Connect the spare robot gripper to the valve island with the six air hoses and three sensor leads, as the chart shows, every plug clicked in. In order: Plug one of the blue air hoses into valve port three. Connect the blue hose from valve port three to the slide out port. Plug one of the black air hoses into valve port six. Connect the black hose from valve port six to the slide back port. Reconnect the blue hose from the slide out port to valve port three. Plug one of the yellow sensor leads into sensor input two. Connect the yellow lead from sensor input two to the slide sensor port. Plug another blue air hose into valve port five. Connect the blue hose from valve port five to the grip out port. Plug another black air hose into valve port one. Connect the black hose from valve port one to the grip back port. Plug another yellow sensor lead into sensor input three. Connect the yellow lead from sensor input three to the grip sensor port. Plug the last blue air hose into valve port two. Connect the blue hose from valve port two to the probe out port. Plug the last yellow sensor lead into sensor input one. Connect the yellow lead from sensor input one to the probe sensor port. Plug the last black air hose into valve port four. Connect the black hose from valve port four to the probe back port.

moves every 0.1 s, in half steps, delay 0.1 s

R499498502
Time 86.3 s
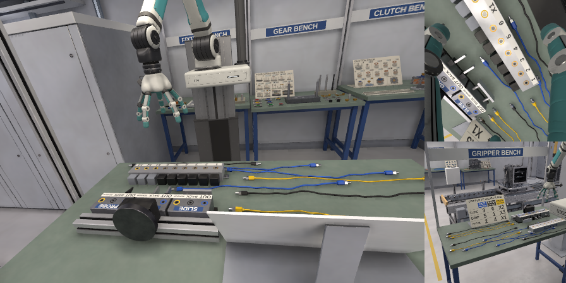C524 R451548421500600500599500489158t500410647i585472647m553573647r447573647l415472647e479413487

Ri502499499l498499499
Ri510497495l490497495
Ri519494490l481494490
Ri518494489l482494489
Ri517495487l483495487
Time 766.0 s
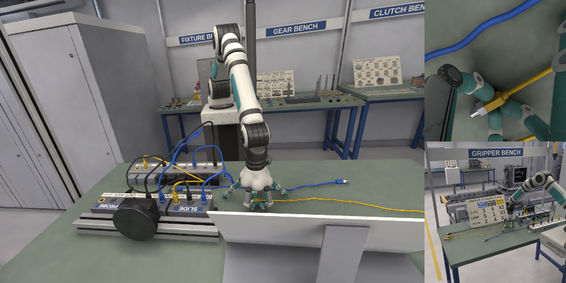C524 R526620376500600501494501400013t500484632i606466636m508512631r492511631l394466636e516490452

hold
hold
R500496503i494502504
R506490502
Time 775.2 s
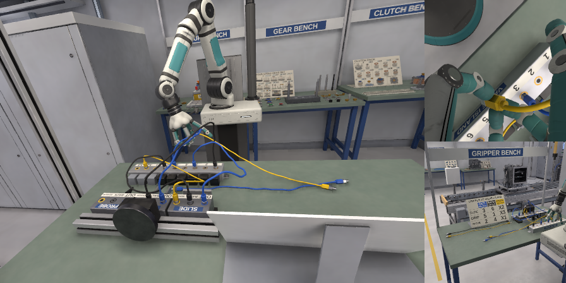C524 R462590449531595490471499404011t500484633i590471645m507510631r494511630l401468641e491458506

R398496518500508497500
R397496520500508497500r497491497
R397496517500508497500
R399496514498510496500
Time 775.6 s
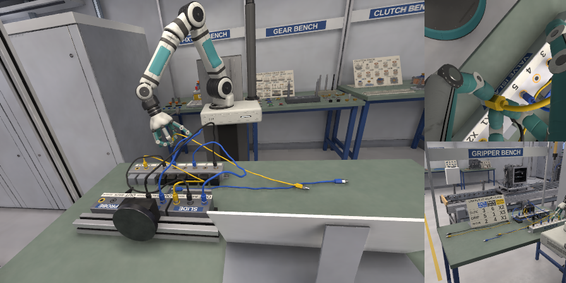C524 R440589453533594487466499406011t500484633i590471645m507510631r494510630l401468641e479462503

R401498508498514493500
R402500496496520489500
R406500484492526487500t500512489m499494496r496492498l499500499
R419504471491528486500t500511490i499500500m500495497r495493499
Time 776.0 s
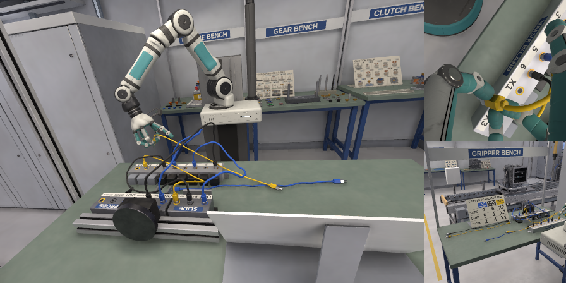C524 R419589453538591480454500411011t500484633i590471645m506510631r493510630l401468641e464470501

R436508462491526488500
R459514451493518492500t500512489m499494496r496492498
R481518443496510495500t500511490i499500500m500494497r496493499
R496524442498506499500t500511492m497494496r504494496
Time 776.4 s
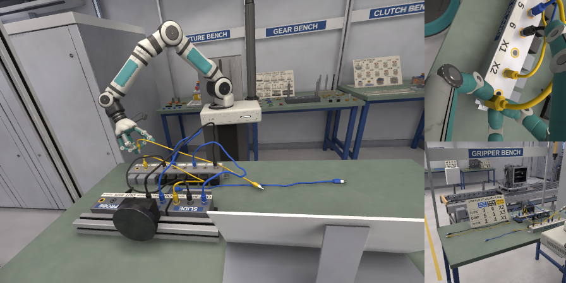C524 R407591444541586470441500419011t500484633i589471645m506510631r493510631l405469643e454478497

R504528448t500510493m498495497r503495497
R505528464t500511492m497494496r503494496
R504526478i501500500
R502520491r503493496
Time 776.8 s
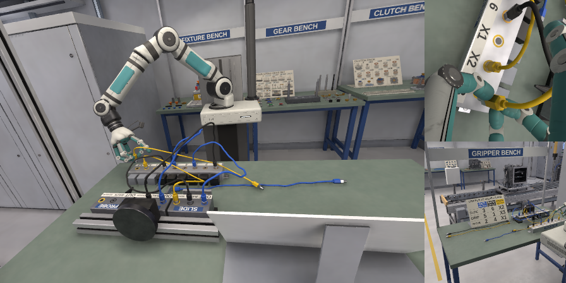C524 R407598434541586469439500420011t500484633i588471645m507510631r494511631l405469643e452483492

R503512500m496494495
R503506502
Rt500512491m496493495
Rr504493495
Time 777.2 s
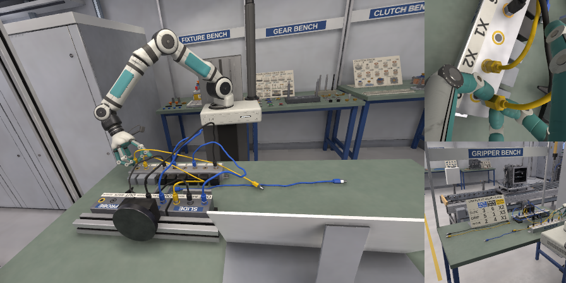C524 R407601433541586469439500421011t500484634i589472645m506510631r494511631l405469643e451484491

hold
Rm496493494r504492495
hold
R503498502t500513490m495492494r504491494
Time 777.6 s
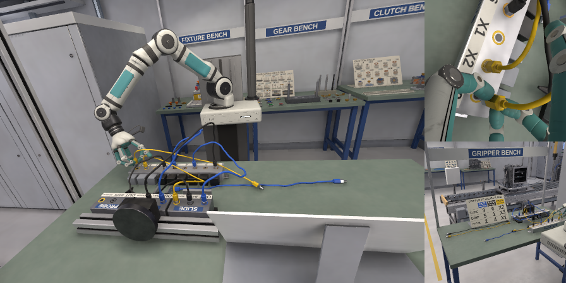C524 R407601433541586469439500421011t500484634i589472645m507510631r494511631l405469643e451484491

R506498502
hold
hold
hold
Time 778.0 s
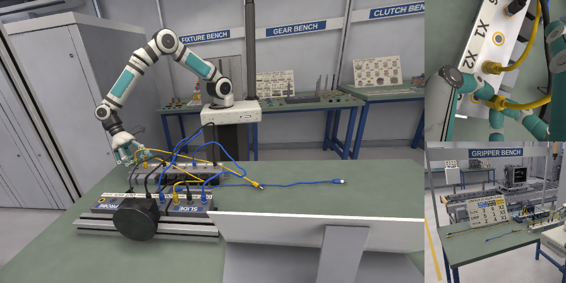C524 R407601433541586469439500421011t500484634i589472645m506510632r494511631l405469643e451483491

hold
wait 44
R499506504497500498500
R496512505495500494500
R498512503
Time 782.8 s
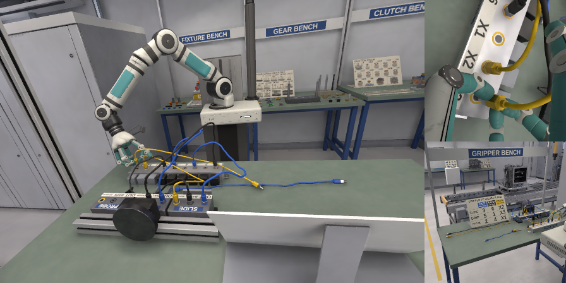C524 R407602433542585468439500421011t500484634i589472645m506510632r494511631l405469643e450485491

R500508503
R502504504
R499502504498500499500
R499504504
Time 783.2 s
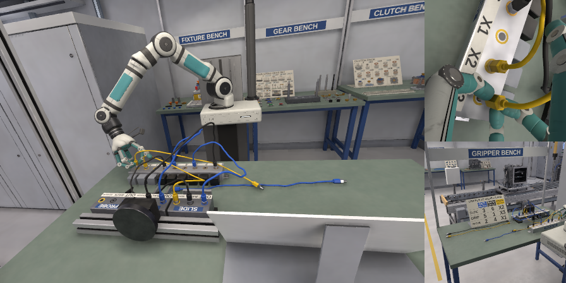C524 R406603433543584467439500421011t500484634i590472645m507510632r495511631l405469643e448486491

R499502504
R499502504
hold
R496502505502500504500
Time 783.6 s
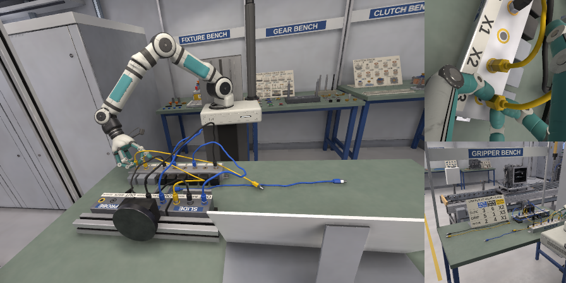C524 R406604434544583466439500421011t500484634i590471645m507510631r495511631l405469643e448487491

R495502506506500509500
R495502506510500513500
R495502506512500517500
R497502508514500521500
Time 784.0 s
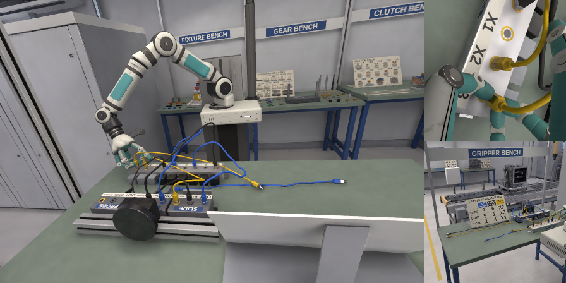C524 R405604434539587470439500420011t500484634i590471645m507510631r496511631l405469643e451484491

R498502506516500522500
R499502504519500524500
R499502504521500526500
R500500503514500518500
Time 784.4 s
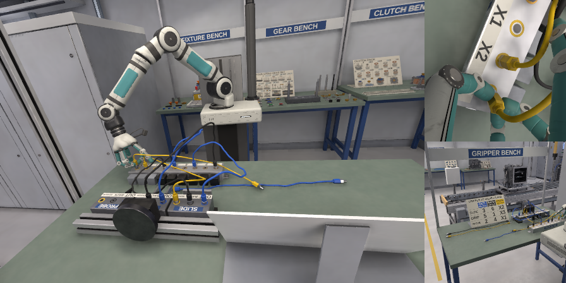C524 R404604435524595481440500420011t500485633i591471644m507510632r496511631l405469643e456480489

hold
hold
R499500504500500503500
hold
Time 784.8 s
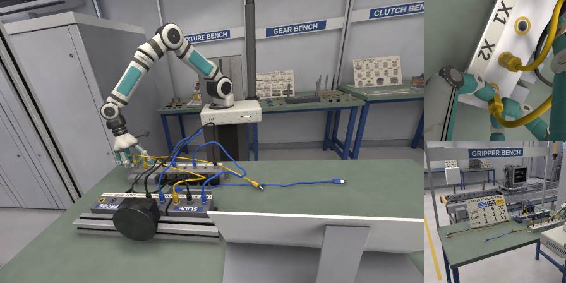C524 R404604435520597485440500420011t500485633i592470644m507510632r496512632l405469643e457479489

Rt500514489m493491492r504489492
R500500503504500505500t500520483i498500501m490486487r507485487
R500502500508500509500t500521481m489486485r508484485
R500504500m489485485
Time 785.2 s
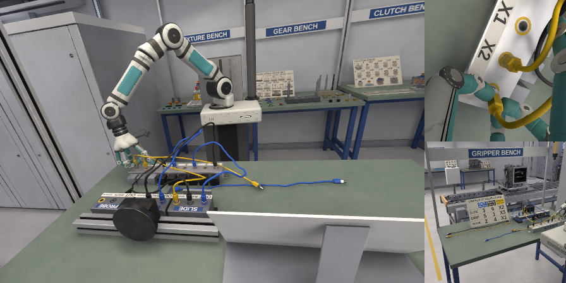C524 R404604435518598487440501420010t500485633i592470644m507510632r496512632l405469643e458479488

R500508503r508483485
R500514503
R499516502
R500516503
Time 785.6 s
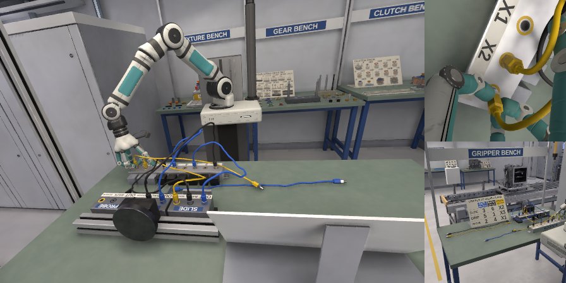C524 R404605435517598488440501420010t500485633i593469643m507509632r496512631l405469643e458479488

R500516503
R500518503
hold
hold
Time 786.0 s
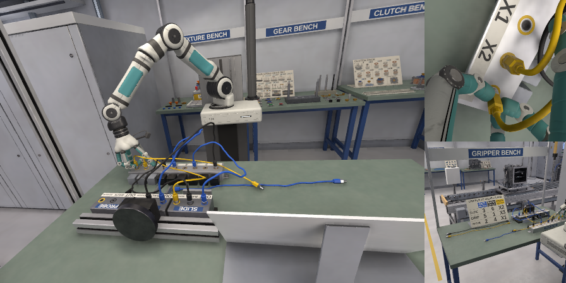C524 R405606435517598488440501420010t500485633i594469643m507509631r496512631l405469643e458480487

hold
R500512503
hold
Rm489486486r508484486l497499498
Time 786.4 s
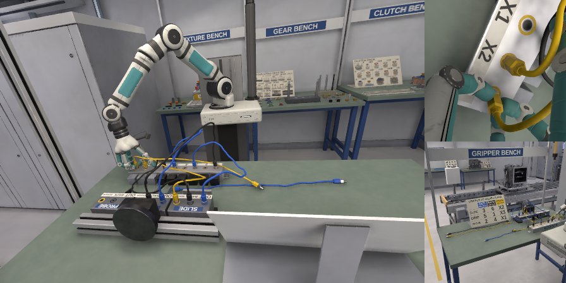C524 R405607435517598488440501420010t500485633i594469643m507509631r496512631l405469643e457480487

R499508502t500515486i501500499m493491490r505488490
R499504502t500508493i511497493m497496496r501494496l490497493
R499498502t500498499i514496490m503505501r495503501l484495488
R498488506t500499500i514495489m502503502r495501502l487496490
R492470514502500504500t500496500i512495489m504506502r494504502
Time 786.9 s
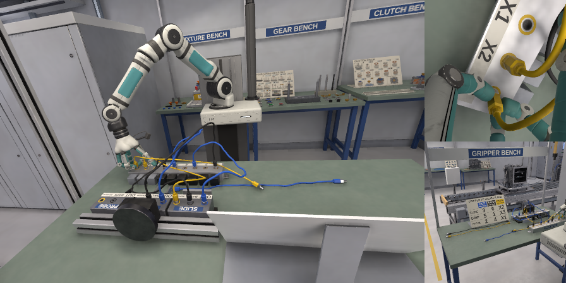C524 R404607435517598488440501420014t500484633i605467636m509512632r493512631l395466636e458480488

R488454523t500498500i511496490m502504501r497502501l496498496
R480444543502500504500t500496500i509496491m503505500r497504500l496498496
R469440561502500504500t500494500m503505500r496506500
R464444568504500505500t500491500i498500502m505507500r494508500
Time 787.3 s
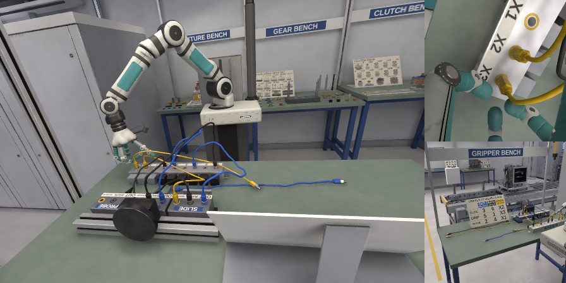C524 R400597442515598490439501420024t500480633i617462625m512517633r489515632l390464632e461474494

R463454565504500505500t500490500i497501503m506508500r493509500
R471468551502500504500t500492500i497501503r495507501
R482478534i498501502m503504500
R492488517502500501500
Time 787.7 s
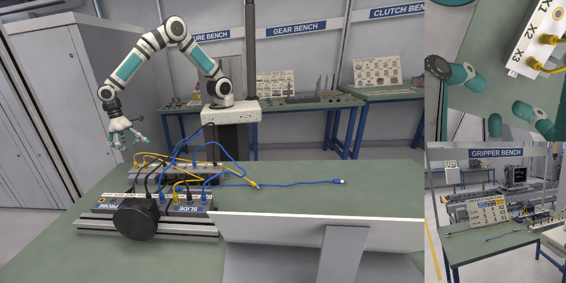C524 R393588454512599491439500420046t500469633i614463628m518525633r482525633l388464630e462471499

hold
hold
hold
hold
R518496506500494503500t500501500m499499500r500499500
